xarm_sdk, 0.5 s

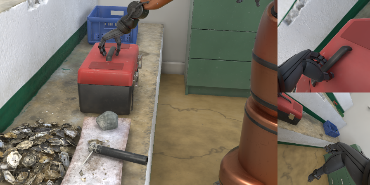R 398 -162 395, 0 0 -100, 100 0 0, 81, tips 13 -10 103, 18 89 104, 3 90 105, -11 90 102. L 667 366 193, 6 -3 -100, -69 -72 -2, 37, tips 12 -13 105, 17 -62 106, 4 -62 105, -11 -63 102. Camera -572 1277 667, 70 -60 -39, -64 -76 3
right.set_servo_cartesian([398.4, -162.2, 395.1, -180.0, 0.0, 90.0])
right.set_gripper_position(850)
right.move_thumb(12.5, -10.3, 103.3)
right.move_index(17.7, 89.0, 104.3)
right.move_middle(3.3, 89.6, 105.3)
right.move_ring(-10.6, 89.9, 102.2)
left.set_servo_cartesian([666.9, 366.3, 193.1, -178.7, -3.7, -43.8])
left.set_gripper_position(385)
left.move_thumb(12.2, -12.7, 104.7)
left.move_index(17.4, -61.6, 105.6)
left.move_middle(3.8, -62.0, 105.1)
left.move_ring(-10.7, -62.7, 102.3)

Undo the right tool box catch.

right.set_servo_cartesian([398.7, -162.2, 395.0, -180.0, 0.0, 90.0])
left.set_servo_cartesian([666.9, 366.7, 191.6, -178.6, -3.7, -43.8])
left.set_gripper_position(201)
left.move_thumb(12.2, -19.9, 104.8)
left.move_index(17.3, -50.1, 105.6)
left.move_middle(3.8, -52.4, 105.1)
left.move_ring(-10.7, -53.1, 102.3)
